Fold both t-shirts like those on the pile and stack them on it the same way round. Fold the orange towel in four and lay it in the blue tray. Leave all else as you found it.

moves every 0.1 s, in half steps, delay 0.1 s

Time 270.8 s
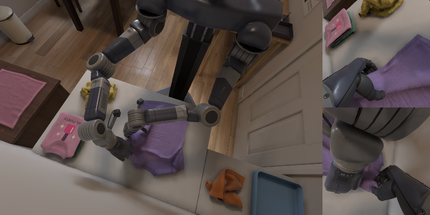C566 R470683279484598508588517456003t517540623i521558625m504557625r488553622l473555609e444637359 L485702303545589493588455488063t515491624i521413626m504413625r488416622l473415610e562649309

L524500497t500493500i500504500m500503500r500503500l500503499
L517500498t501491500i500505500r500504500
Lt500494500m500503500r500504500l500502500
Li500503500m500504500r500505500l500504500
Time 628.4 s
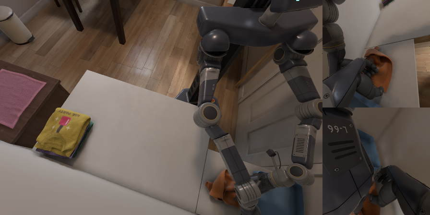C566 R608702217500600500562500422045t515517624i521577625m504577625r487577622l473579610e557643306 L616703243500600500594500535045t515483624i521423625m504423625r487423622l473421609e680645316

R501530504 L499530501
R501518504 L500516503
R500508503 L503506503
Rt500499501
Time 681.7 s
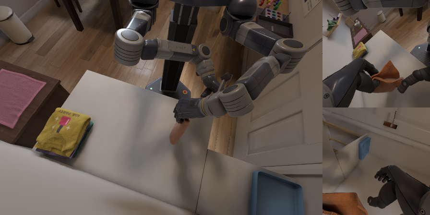C566 R560640310468537413594500465059t515510624i521584626m504584625r487585621l473587609e479596347 L534639305510599496593490466001t513458622i521443625m504442625r487448622l473447609e612591342

hold
hold
hold
R497500503
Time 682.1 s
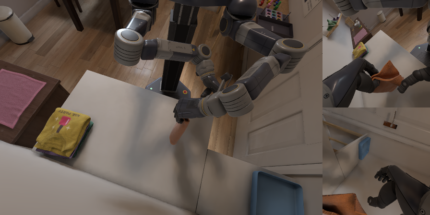C566 R560640310468537413594500465059t515510624i521584626m504584625r487585621l473587609e479596347 L534639305510599496593490466001t513458622i521443625m504442625r487448622l473447609e612591342

hold
R497500503
hold
hold
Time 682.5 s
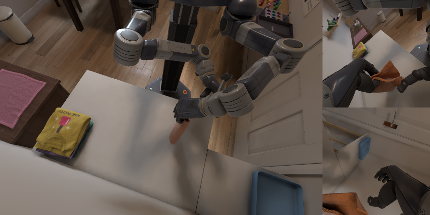C566 R560641310468537413594500465059t515510624i521584626m504584625r487585621l473587609e479596347 L534639305510599496593490466001t513458622i521443625m504442625r487448622l473447609e612591342

hold
hold
hold
hold
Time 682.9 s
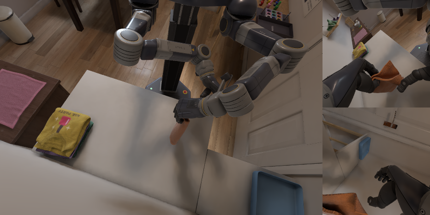C566 R560641310468537413594500465059t515510624i521584626m504584625r487585621l473587609e479596347 L534639305510599496593490466001t513458622i521443625m504442625r487448622l473447609e612591342

hold
hold
R499498501
hold
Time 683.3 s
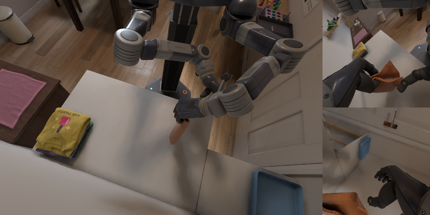C566 R559641310468537413594500466059t515510624i521584626m504584625r487585621l473587609e479596347 L534639305510599496593490466001t513458622i521443625m504442625r487448622l473447609e612591342

hold
hold
hold
hold
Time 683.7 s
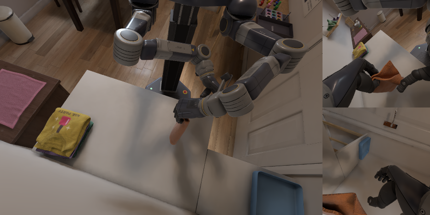C566 R559641309468537413594500465059t515510624i521584626m504584625r487585621l473587609e479596347 L534639305510599496593490466001t513458622i521443625m504442625r487448622l473446609e612591342

R498482537506500497500t500501500i500499500m500499500r500499500l500499500e498484504
R494466571512500495500i499500500m501500500r500498500l500497500e497472508
R481466583516500494500t500506500i500498500m500499500
R461478576520498492500t500502500i500498500m500498500r500498500
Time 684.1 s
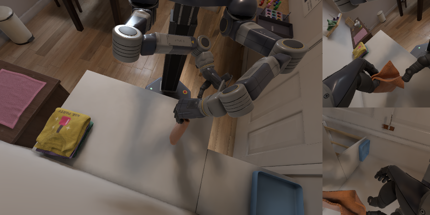C566 R558636321470545416594499466057t515512624i521583626m504583625r487583621l473584609e477592349 L534639305510599496593490466001t513458622i521443625m504442625r487448622l473447609e612591342

R443498563523498490500t500504500m500499500
R431514552523498490500t500499500i500498500m500498500r500498500l500499500e414510522
R424524548523498490500t500504500i500498500m500499500r500499500e404516531
R424528545522498491500t500499500i500500499r500499500l500499500
